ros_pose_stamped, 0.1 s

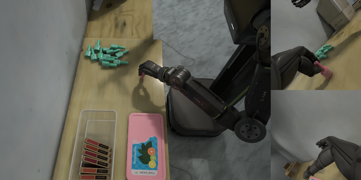R 480 -53 356, -11 99 4, 99 11 1, 81, tips 13 -10 103, 18 89 104, 3 90 105, -11 90 102, -24 88 86. L 456 122 66, 41 -28 -87, -71 50 -50, 8, tips 12 -26 104, 18 -49 106, 3 -44 105, -10 -42 102, -24 -43 92. Camera 492 632 777, 0 -50 -87, -100 -3 1
right_pose: {position: {x: 0.4800, y: -0.0528, z: 0.3558}, orientation: {x: -0.457, y: -0.519, z: -0.485, w: 0.536}}
right_gripper: {position: 0.0806}
right_thumb: {thumb_x: 0.0125, thumb_y: -0.0103, thumb_z: 0.1033}
right_index: {index_x: 0.0178, index_y: 0.0890, index_z: 0.1043}
right_middle: {middle_x: 0.0033, middle_y: 0.0896, middle_z: 0.1053}
right_ring: {ring_x: -0.0106, ring_y: 0.0899, ring_z: 0.1022}
right_little: {little_x: -0.0236, little_y: 0.0879, little_z: 0.0858}
left_pose: {position: {x: 0.4560, y: 0.1223, z: 0.0661}, orientation: {x: -0.446, y: 0.857, z: -0.229, w: 0.121}}
left_gripper: {position: 0.0075}
left_thumb: {thumb_x: 0.0120, thumb_y: -0.0264, thumb_z: 0.1043}
left_index: {index_x: 0.0178, index_y: -0.0491, index_z: 0.1058}
left_middle: {middle_x: 0.0032, middle_y: -0.0440, middle_z: 0.1046}
left_ring: {ring_x: -0.0105, ring_y: -0.0417, ring_z: 0.1024}
left_little: {little_x: -0.0236, little_y: -0.0431, little_z: 0.0919}

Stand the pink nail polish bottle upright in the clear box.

right_pose: {position: {x: 0.4800, y: -0.0528, z: 0.3558}, orientation: {x: -0.456, y: -0.519, z: -0.485, w: 0.535}}
left_pose: {position: {x: 0.4559, y: 0.1223, z: 0.0662}, orientation: {x: -0.446, y: 0.857, z: -0.229, w: 0.121}}
left_gripper: {position: 0.0000}
left_thumb: {thumb_x: 0.0138, thumb_y: -0.0378, thumb_z: 0.1010}
left_index: {index_x: 0.0171, index_y: -0.0400, index_z: 0.1027}
left_middle: {middle_x: 0.0034, middle_y: -0.0419, middle_z: 0.1037}
left_ring: {ring_x: -0.0104, ring_y: -0.0411, ring_z: 0.1024}
left_little: {little_x: -0.0234, little_y: -0.0429, little_z: 0.0918}
